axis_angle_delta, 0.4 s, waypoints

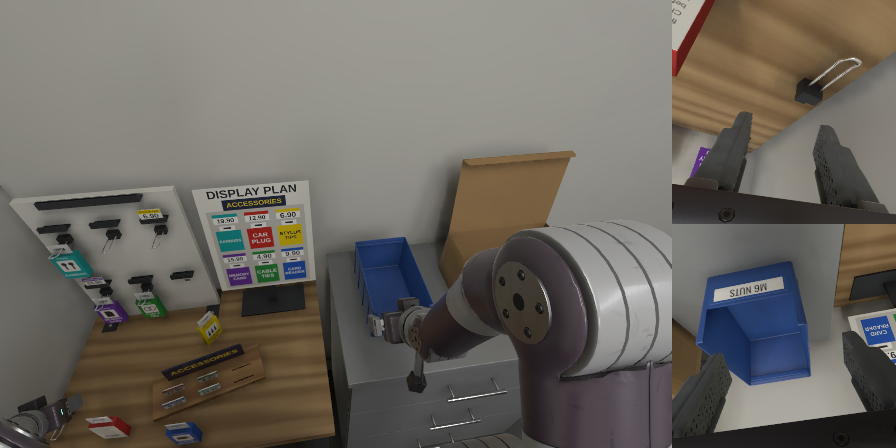R 370 -187 1049, 61 0 -80, 0 100 0, 94. L 384 579 823, 59 19 -79, -31 95 -1, 53. Base. Camera 23 -10 1656, 73 -10 -68, -14 -99 0

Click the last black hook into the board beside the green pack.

right position: 0.0 -0.1 0.0
left position: -4.6 1.9 -3.1; rotation: 0.23 -0.45 0.86 3.6; gripper: 4.7
base: 0.0 0.0 0.0
